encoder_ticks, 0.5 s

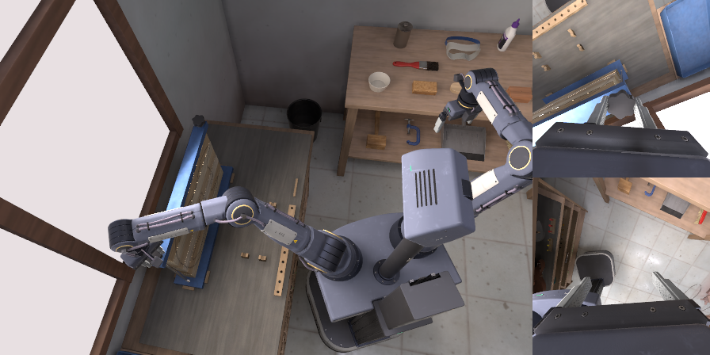R joints 9 -1 -4 98 -20 79 -10, 355 -370 400, 0 0 -100, 0 -100 0, 110. L joints 44 32 -70 44 36 99 121, 180 725 419, 0 0 -100, -55 84 0, 44. Torso joints 594. Base. Camera -218 361 1517, 46 -4 -89, -26 -96 -9
2152,2034,1998,3163,1822,2947,1930,110,2549,2413,1248,2543,2456,3179,3427,44,594,0,0,2048

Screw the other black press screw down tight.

2152,2034,1999,3163,1822,2949,1930,110,2574,2385,1353,2541,2377,3162,2757,35,594,0,0,2048
